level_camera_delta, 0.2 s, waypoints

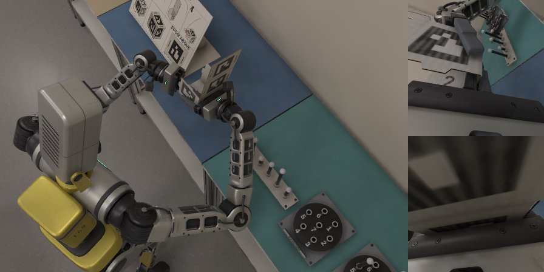R -40 1164 705, -65 31 69, 75 16 64, 99. L -43 1178 695, 81 16 -56, -21 98 -1, 1. Camera 2265, -1 91 42, 100 2 0

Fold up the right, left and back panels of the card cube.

R500499500500500500496 L500500500500500500499
